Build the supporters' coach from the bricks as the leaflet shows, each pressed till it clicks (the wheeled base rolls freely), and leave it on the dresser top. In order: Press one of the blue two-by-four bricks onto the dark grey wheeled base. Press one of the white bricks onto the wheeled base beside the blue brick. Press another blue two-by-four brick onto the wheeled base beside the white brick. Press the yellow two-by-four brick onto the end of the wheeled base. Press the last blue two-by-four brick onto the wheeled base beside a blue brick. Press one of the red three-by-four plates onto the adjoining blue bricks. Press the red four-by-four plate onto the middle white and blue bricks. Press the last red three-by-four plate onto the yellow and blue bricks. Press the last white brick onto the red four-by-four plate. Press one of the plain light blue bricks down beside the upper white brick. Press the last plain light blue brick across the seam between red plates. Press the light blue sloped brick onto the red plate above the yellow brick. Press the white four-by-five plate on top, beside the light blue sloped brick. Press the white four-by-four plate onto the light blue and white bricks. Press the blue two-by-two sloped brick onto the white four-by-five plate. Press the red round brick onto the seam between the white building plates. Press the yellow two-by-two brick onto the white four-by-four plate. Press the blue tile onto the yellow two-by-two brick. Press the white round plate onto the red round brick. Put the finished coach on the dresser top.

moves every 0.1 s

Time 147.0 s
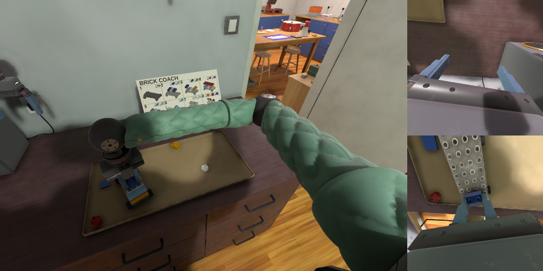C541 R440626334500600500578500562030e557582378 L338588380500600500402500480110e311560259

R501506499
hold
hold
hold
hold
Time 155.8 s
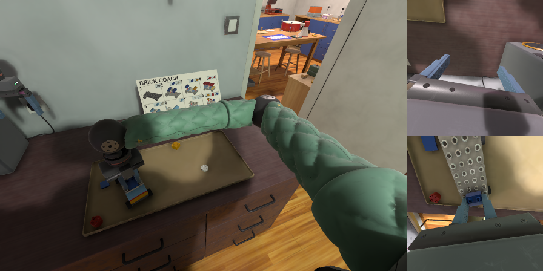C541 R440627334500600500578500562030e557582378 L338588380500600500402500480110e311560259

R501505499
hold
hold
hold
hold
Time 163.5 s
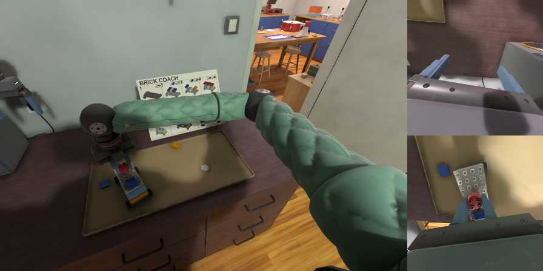C541 R430623347500600500579500562030e551577379 L338588380500600500402500480110e311560259

R501505499
R501506499
R501506500
R501506500
R501505499
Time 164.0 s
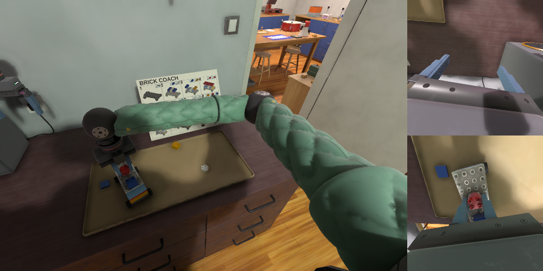C541 R430627348500600501579500562030e551579379 L338588380500600500402500480110e311560259

R501506498
R501506499
R501504499
hold
hold
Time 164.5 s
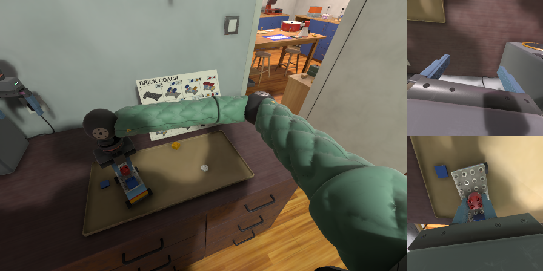C541 R430627348500600501579499562030e551579379 L338588380500600500402500480110e311560259

hold
R501502499
R501499499499500500510
R501499499499500500509
R502499498
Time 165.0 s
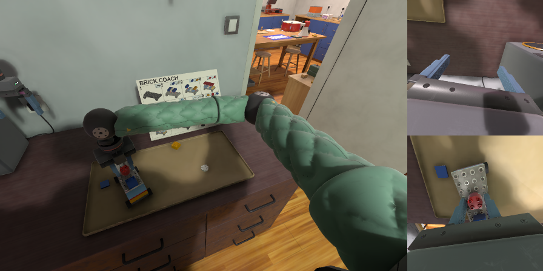C541 R430627348500600500579500562040e552579378 L338588380500600500402500480110e311560259

R502498498
R502496499
R501490499
R501484499
R501483499
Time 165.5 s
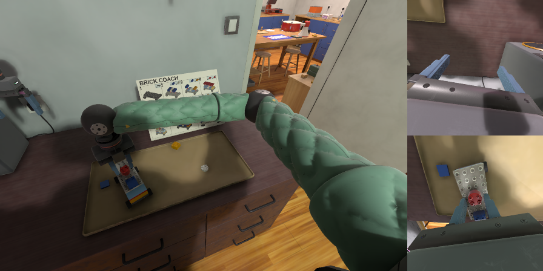C541 R430624347500600500579500562039e551577379 L338588380500600500402500480110e311560259

R502486501
R506492506500498500500
R512497514500496500500
R520499527500494500500
R527500538500492501497
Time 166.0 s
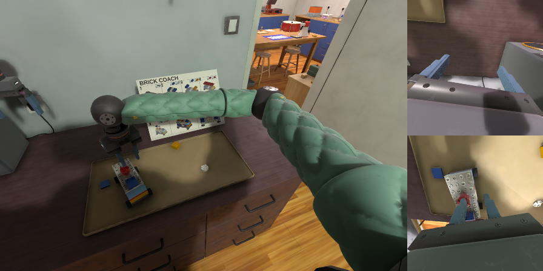C541 R435621354500600500575500566039e558575380 L338588380500600500402500480110e312560259

R531503543500490501500
R532506543501490500500
R532509544501490499500
R530512542500490500500
R531515542500490500500
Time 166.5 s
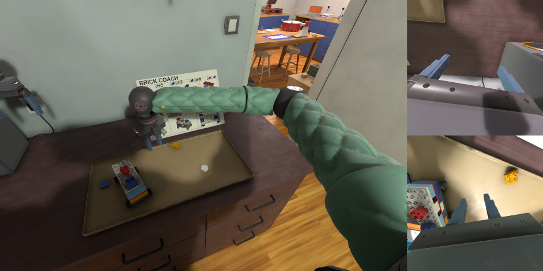C541 R452626380500600500560500580036e577574378 L338588380500600500402500480110e311560259

R531516541501490500500
R529517540501491500500
R526517536500492500500
R521517528500493500500
R514516518501495500500
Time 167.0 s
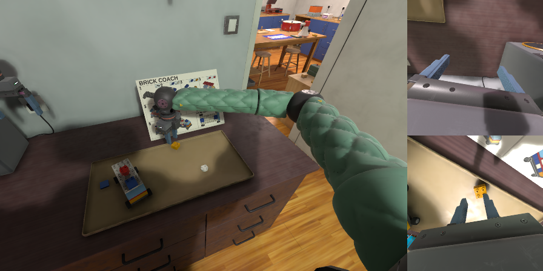C541 R465636399500600500547500588036e589576376 L337588380500600500402500480110e311560258

R508514510
R503510502
R501506499
R501503499
hold
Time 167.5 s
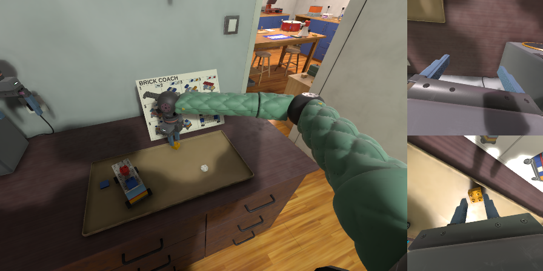C541 R467641400500600500546499589036e591579375 L337588379500600500402500480110e311560258

hold
hold
R502501500
R503504500
R503506499
R501505499
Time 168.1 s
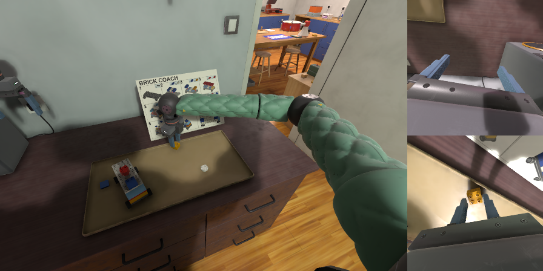C541 R467644400500600500546500589036e591580375 L337588380500600500402500480110e311560259

R501502499
R501500499
hold
hold
R501498500500500500491
hold
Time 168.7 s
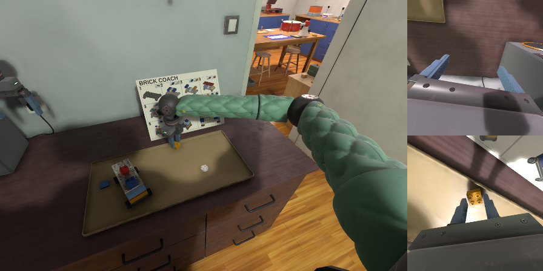C541 R467644401500600500546499589030e591580375 L337588380500600500402500480110e311560259

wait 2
R501499499
R501500499
R501501499500500501473
R501501499
R501499499
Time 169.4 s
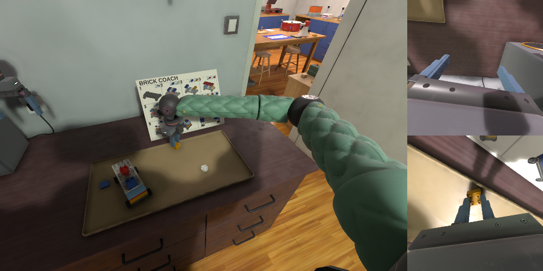C541 R467644401500600500546500589024e591581375 L337588380500600500402500480110e311560259

R501492499
R500481498500499500500
R495466494500495500500
R489457487500491500500
R481455479500486500500
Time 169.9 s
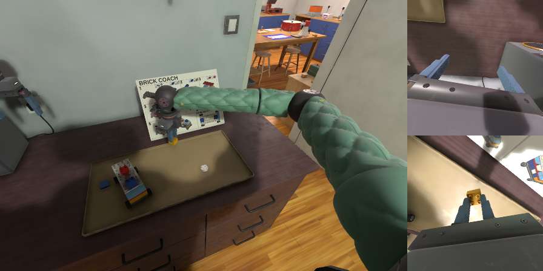C541 R464632398500600500540500592024e589575376 L337588379500600500402500480110e311560258

R475460474500482500500
R470465470500478500500
R468472467500476499500
R465483464500473500500
R464492462499472500500e457497504
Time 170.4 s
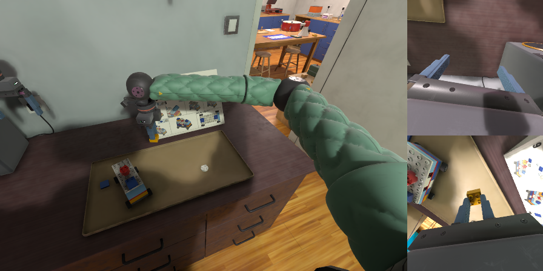C541 R448616382500600501498499600024e574567380 L337588380500600500402500480110e311560259

R463497461499472500500e457497503
R461498460500471500500e453500501
R463499461500472501500e456502500
R467499465500475501500e458503498
R474500472500480500500
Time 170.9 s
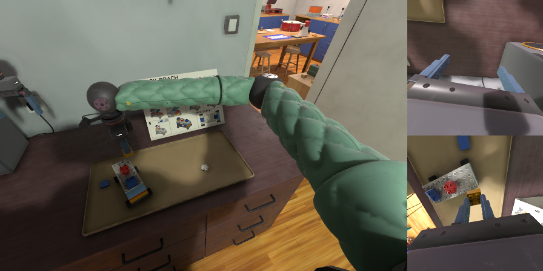C541 R428616362500600500449500586024e552565381 L338588380500600499402500480110e311560259

R483500481500487500500
R492502489500493501500
R498500496500497501500
hold
hold
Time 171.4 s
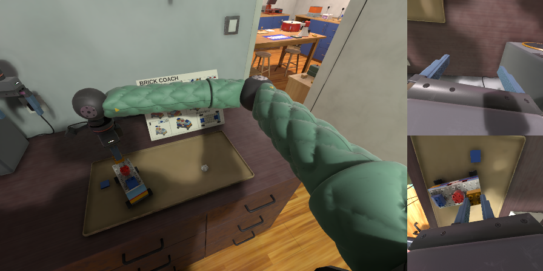C541 R422617357500600500438500578024e547566380 L338588380500600500402500480110e311560259

hold
hold
hold
hold
hold
R501501500
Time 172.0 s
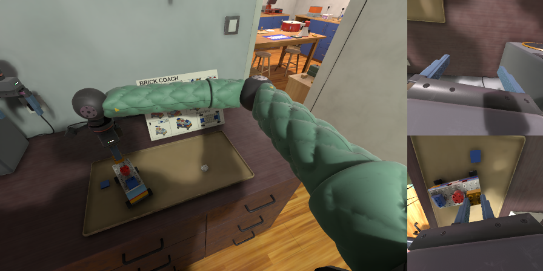C541 R422617357500600500438500578024e547566380 L338588380500600500402500480110e311560259

R501504500
R501506500
R501505500
R501505500
R501505499
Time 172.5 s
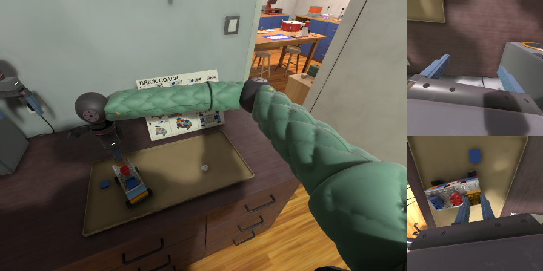C541 R422621357500600500438500578024e547567380 L338588380500600500402500480110e311560259

R501506499
R501506499
R502506499
R502505499
R502507499
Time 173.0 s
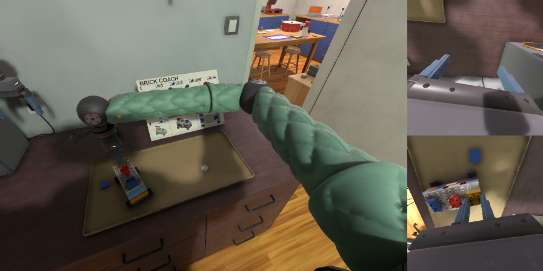C541 R422623357500600500438500578024e547569380 L338588380500600500402500480110e311560259

hold
hold
hold
hold
hold
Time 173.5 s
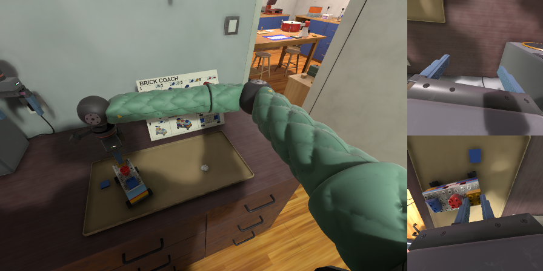C541 R422623358499600500438499578024e546569380 L338588380500600500402500480110e311560260

hold
R502504499
R502500499
R502497500
R502493499
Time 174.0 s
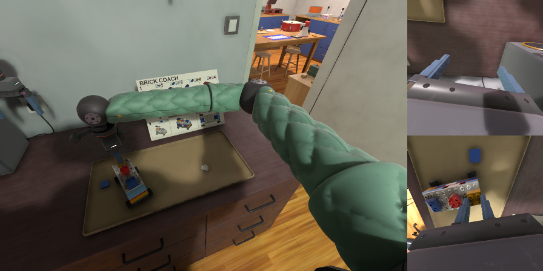C541 R422622357500600500438500578024e547569380 L338588380500600500402500480110e312560259

R501491498
R501492498
hold
hold
hold
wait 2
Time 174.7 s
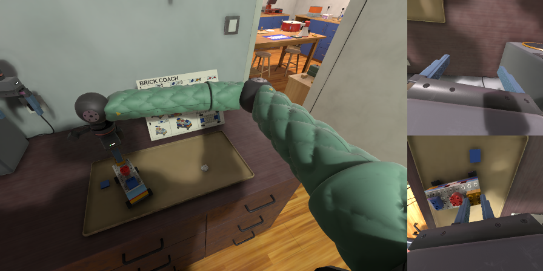C541 R422620357500600500438500578024e547567380 L338588380500600500402500480110e311560259

hold
R502500499
R502503500
R501505500
R501506499
R501506499
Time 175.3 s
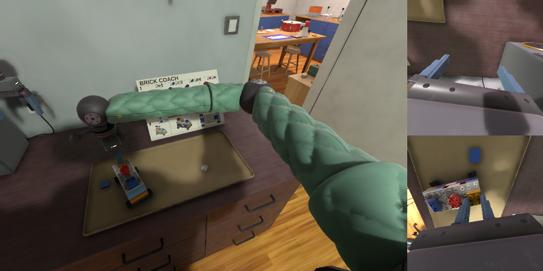C541 R422623357500600500438500578024e547569380 L338588380500600500402500480110e311560259

R501505499
R501506499
R502506499
hold
hold
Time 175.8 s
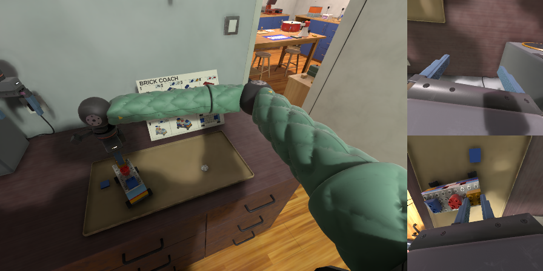C541 R422624357499600500438499578024e547570380 L338588380500600500402500480110e311560259

R501502500
R501500499500499499510
R501500499500499499509
hold
hold
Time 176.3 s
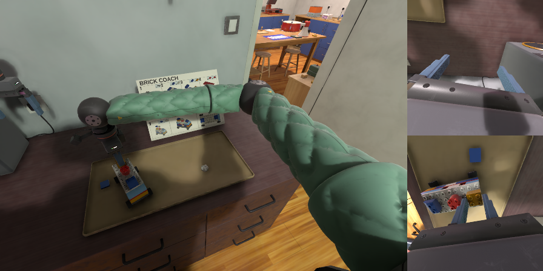C541 R422624357500600500437500578033e547569380 L338588380500600500402500480110e312560259

R502496499
R501491499
R499487498500501500500
R489489493500504500500
R478494488500506500507
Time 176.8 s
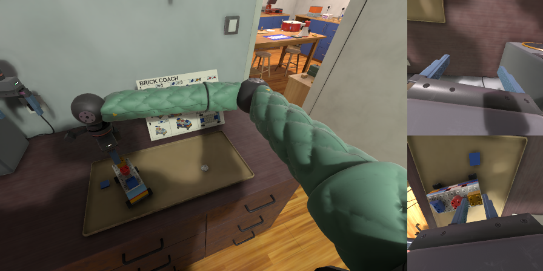C541 R420621356500600500439500579033e544568380 L338588380500600500402500480110e311560259

R468503483500508500500
R464511481500510501500
R469522483500509501500
R479531488500506500500
R490535494501503500500
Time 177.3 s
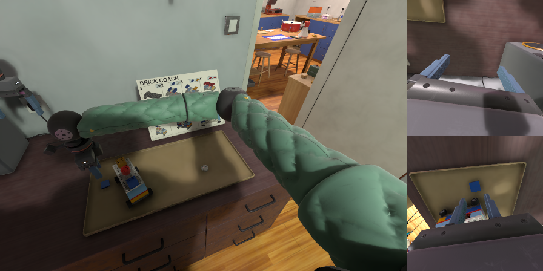C541 R404632348501600500452501588040e528573376 L338588380500600500402500480110e312560259

R497532497
R500524499
R501514499500500501500
R501506499
hold
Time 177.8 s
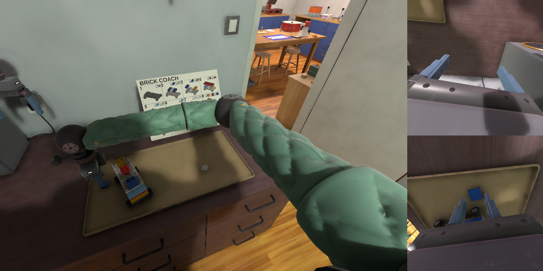C541 R403642348500600500452500588040e526579374 L338588380500600500402500480110e312560259

hold
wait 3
R501503499
R501508500
R501509500
R501507499
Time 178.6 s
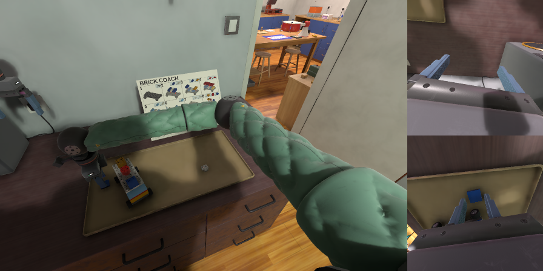C541 R403644348500600500452500588040e526581374 L338588380500600500402500480110e312560259

R501507499
R501506499
R501506499
R501506499
R501504499
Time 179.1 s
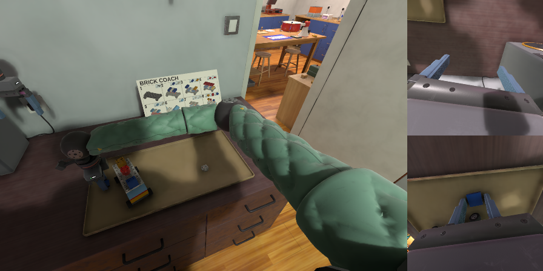C541 R403649348500600500452500588040e526583374 L338588380500600500402500480110e312560259

hold
hold
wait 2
R502498500500500500460
hold
R501498499
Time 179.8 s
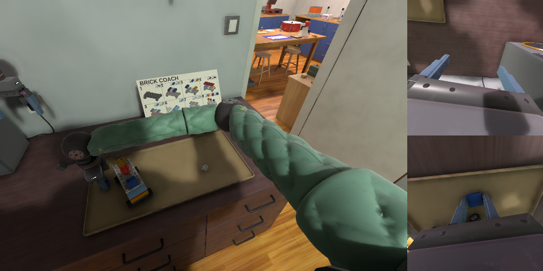C541 R403649348500600500452500588035e527583374 L338588380500600500402500480110e312560259

hold
R501498499
R501492499
R501484499
R501473499
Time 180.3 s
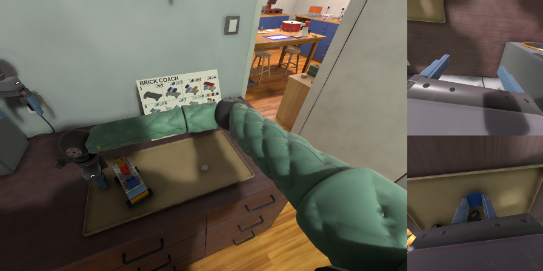C541 R403645348500600500452500588031e526582374 L338588380500600500402500480110e312560259

R502464500
R505457501500499500500
R511456504500497500500
R520459508500495500500
R528466512500493500500
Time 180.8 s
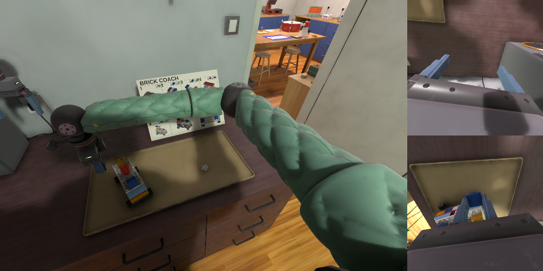C541 R409624351500600500448499585031e531570377 L338588380500600500402500480110e312560259

R534473515500492500500
R534483514499492499500e527498505
R527493511499494499500
R517499507500496500500
R509500503
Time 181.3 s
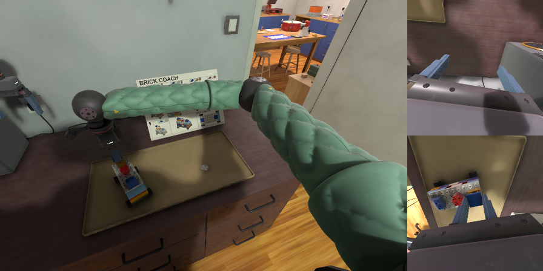C541 R421618357500600500439500579031e545567380 L338588380500600500402500480110e311560259

R504500501500499500500
hold
hold
hold
hold
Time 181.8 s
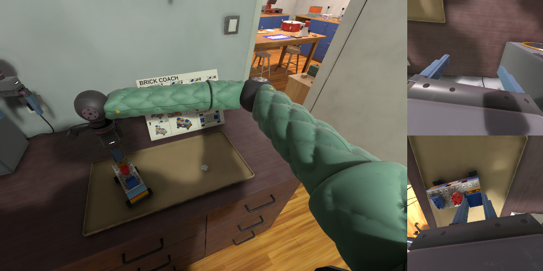C541 R422619357500600500438500578031e547567380 L338588380500600500402500480110e311560259

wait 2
R501500499
R501503500
R502505500501499500500
R502505500
R501506499
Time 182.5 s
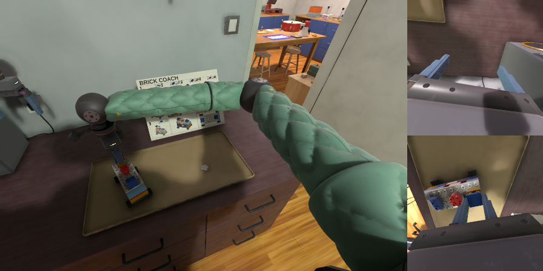C541 R423621357500600500437500578031e547568380 L338588380500600500402500480110e311560259

R501506499
R501506499
R502505499
R502507499
hold
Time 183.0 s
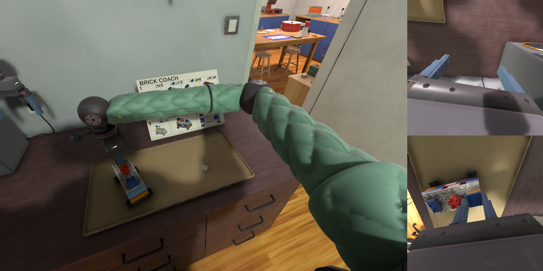C541 R422624357500600500437499578031e547569380 L338588380500600500402500480110e311560259

hold
hold
hold
hold
hold
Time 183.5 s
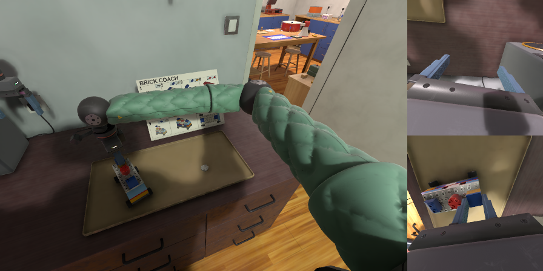C541 R422624358500600500437499578031e547569380 L338588380500600500402500480110e311560259

R502502499
R502500499499500500510
R502499499499500500509
R502499499500500500500
R501498499
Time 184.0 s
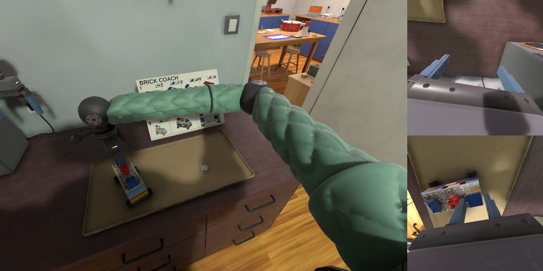C541 R423624357500600500437500578041e547569379 L338588380500600500402500480110e312560259

R501497499
R501491499
R504485499
R512485501500501500500
R523489502500502500500
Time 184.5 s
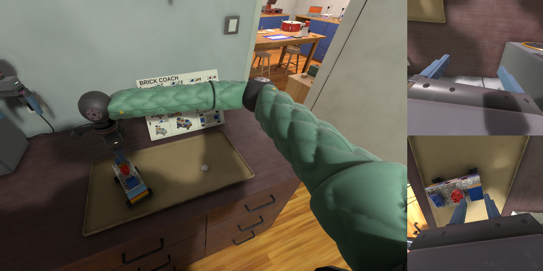C541 R426619358500600500438500579040e549567380 L338588380500600500402500480110e312560259

R538493504500503500500
R550496506500504500497
R555498507500504500500
R555499506500504500500
R555499506500505500500
